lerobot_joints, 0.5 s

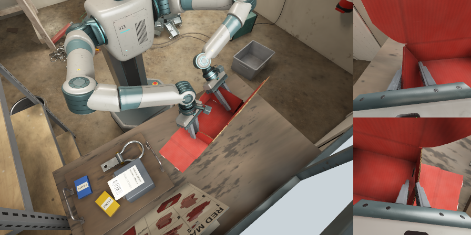R joints 103 24 -107 93 -92 69 -125, 699 -84 18, 27 7 -96, 24 -97 0, 21. L joints 108 28 -122 119 40 -77 117, 699 156 33, 78 13 -62, 19 -98 3, 43. Torso joints 527. Base. Camera 940 -400 811, -39 33 -86, 64 77 0
{"right_j1.pos": 103.2, "right_j2.pos": 24.3, "right_j3.pos": -106.7, "right_j4.pos": 92.8, "right_j5.pos": -91.8, "right_j6.pos": 68.9, "right_j7.pos": -124.6, "right_grip.pos": 16, "left_j1.pos": 108.2, "left_j2.pos": 28.5, "left_j3.pos": -122.2, "left_j4.pos": 119.5, "left_j5.pos": 40.0, "left_j6.pos": -77.0, "left_j7.pos": 117.5, "left_grip.pos": 34, "t1.pos": 526.5, "forward.pos": 0.0, "left.pos": 0.0, "turn_left.pos": 0.0}

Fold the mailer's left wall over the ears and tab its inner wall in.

{"right_j1.pos": 102.3, "right_j2.pos": 24.0, "right_j3.pos": -106.9, "right_j4.pos": 92.0, "right_j5.pos": -92.1, "right_j6.pos": 68.2, "right_j7.pos": -125.1, "right_grip.pos": 16, "left_j1.pos": 106.4, "left_j2.pos": 28.3, "left_j3.pos": -124.1, "left_j4.pos": 118.7, "left_j5.pos": 37.9, "left_j6.pos": -77.1, "left_j7.pos": 117.5, "left_grip.pos": 26, "t1.pos": 524.4, "forward.pos": -0.1, "left.pos": -0.1, "turn_left.pos": 0.0}
